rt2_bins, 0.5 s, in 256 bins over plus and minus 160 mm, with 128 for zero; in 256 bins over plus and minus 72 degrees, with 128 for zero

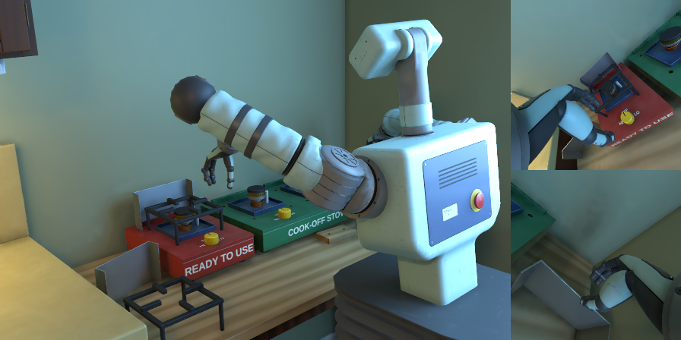R 632 -582 149, 11 -4 -99, 94 -31 12, 31, tips 13 17 105, 20 61 105, 5 61 105. L 529 162 263, 0 0 -100, -98 -18 0, 50, tips 13 -8 104, 20 -71 105, 6 -71 106. Base. Camera -661 1021 724, 74 -61 -28, -64 -76 -4

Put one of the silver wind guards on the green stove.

0 127 128 98 128 128 129 208 128 136 128 128 122 128 128 121 128 128 128 128 128 128 128 97 128 128 128 128 128 128 128 128 128 128 128 128
